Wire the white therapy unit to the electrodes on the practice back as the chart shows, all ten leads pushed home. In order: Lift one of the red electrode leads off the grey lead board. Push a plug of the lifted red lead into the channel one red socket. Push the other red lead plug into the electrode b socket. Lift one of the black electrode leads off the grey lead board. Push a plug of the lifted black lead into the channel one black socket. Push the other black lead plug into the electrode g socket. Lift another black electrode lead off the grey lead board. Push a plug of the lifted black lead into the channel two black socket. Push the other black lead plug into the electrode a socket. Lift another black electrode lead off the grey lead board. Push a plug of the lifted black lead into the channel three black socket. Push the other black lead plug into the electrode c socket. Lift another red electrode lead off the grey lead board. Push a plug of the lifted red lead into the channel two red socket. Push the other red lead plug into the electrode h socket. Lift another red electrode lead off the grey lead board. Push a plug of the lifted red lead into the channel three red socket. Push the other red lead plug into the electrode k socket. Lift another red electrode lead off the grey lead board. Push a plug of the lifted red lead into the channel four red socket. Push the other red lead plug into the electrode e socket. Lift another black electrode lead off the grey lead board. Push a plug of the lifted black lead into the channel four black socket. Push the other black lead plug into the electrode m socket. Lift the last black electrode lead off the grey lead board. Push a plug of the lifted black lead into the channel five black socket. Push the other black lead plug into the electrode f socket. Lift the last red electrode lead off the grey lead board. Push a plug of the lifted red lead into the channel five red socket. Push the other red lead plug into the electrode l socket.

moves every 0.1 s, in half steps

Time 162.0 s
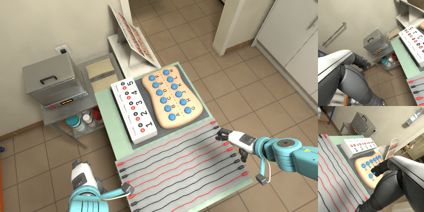C564 R561680293500600500433500574096t515488623i521606624m504606625e602578236 L449649263500600500567500426096t515512623i521394624m504394625e445638185

hold
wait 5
R496502499500498500500
R487504500501494502500
R477508502502490506500
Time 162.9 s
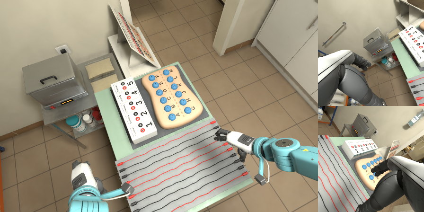C564 R559680293499600500431499572096t515488623i521606624m504606625e602579237 L449649263500600500567500426096t515512623i521394624m504394625e445638185

R467512503505486507500
R454514503507482508500
R444512503508478512500
R435510501509476514500
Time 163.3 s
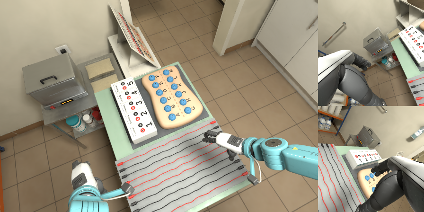C564 R548683294491600505422490561096t515488623i521606624m504606625e609587242 L449649263500600500567500426096t515512623i521394624m504394625e445638185

R428506500510474518500
R423500497513474519500e545582537
R421492498515474520500e548596536
R423484497516474522500e543602532
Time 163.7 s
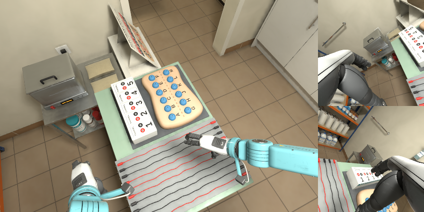C564 R531682294477597511414474544096t515488623i521606624m504606625e617603250 L449649263500600500567500426096t515512623i521394624m504394625e445638185

R425476498519476525500e535608528
R432470498519478525500e527610522
R439462500521480524500e517614519
R448458503519482525500e513612512
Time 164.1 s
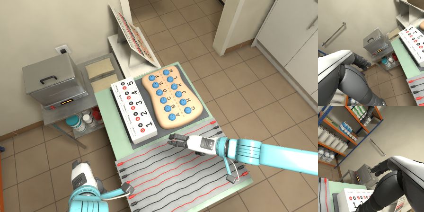C564 R516675294458589519415454525096t515488623i521606624m504606625e623626255 L449649263500600500567500426096t515512623i521394624m504394625e445638185

R457456504519486525500
R465458504519488523500
R475460507518490521500e495590498
R483464506515492520500e492580494
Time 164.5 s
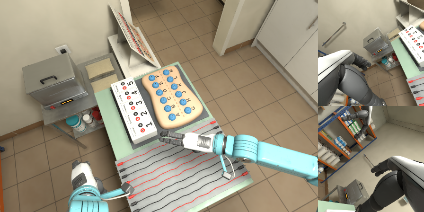C564 R509665295442577525422438511096t515488623i521606624m504606625e623647256 L449649263500600500567500426096t515512623i521394624m504394625e445638185

R489472506513496519500e489566493
R494476506512498515500e489554493
R496480506508498510500e490542495
R499488503505498507500e492528496
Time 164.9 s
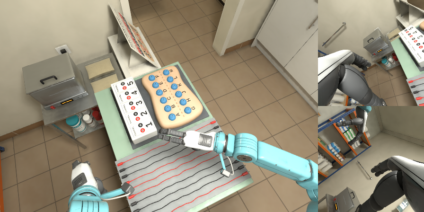C564 R507660296434569529428430505096t515488623i521606624m504606625e621659255 L449649263500600500567500426096t515512623i521394624m504394625e445638185

R499494503
R500498500503500501500
hold
hold
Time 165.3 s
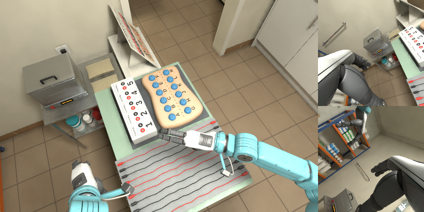C564 R507660296433568530429429504096t515488623i521606624m504606625e620660255 L449649263500600500567500426096t515512623i521394624m504394625e445638185

hold
L495502487500506500500e482502489
L490502470500514500500e456504471
L482504447500524500500e432506451
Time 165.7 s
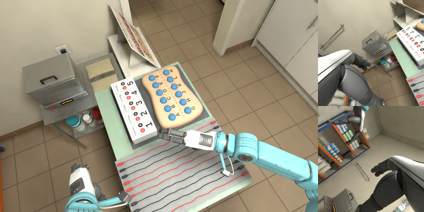C564 R507660296433568530429429504096t515488623i521606624m504606625e620660255 L448649259500600500562500421096t515512623i521394624m504394625e440639182

L476504432500532500500e420506435
L474504426499536498500e421502426
L474504426499536498500e428498419
L474506426497536499500e439506422
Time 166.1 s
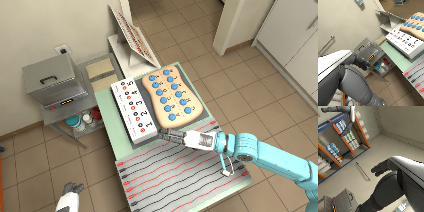C564 R507660296433568530429429504096t515488623i521606624m504606625e620660255 L442650243499600501540501408096t515512623i521394624m504394625e424640167

L474506426497538499500
L474504426499538498500
L474504426500536500500
L474504424500536500500
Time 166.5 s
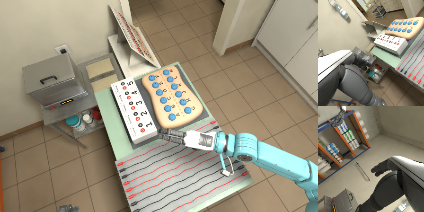C564 R507660296433568530429429504096t515488623i521606624m504606625e620660255 L437652227499600501514501401096t515512623i521394624m504394625e415644152

L474504424497536499500
L474506426497536499500
L475506428499536498500
L474504426500536500500
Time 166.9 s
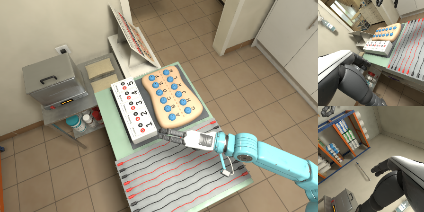C564 R507660296433568530429429504096t515488623i521606624m504606625e620660255 L432653212500600501487501401096t515512623i521394624m504394625e410649136

L474504426498536501500
L474504426497536499500
L474506426499536498500
L473506427500536500500
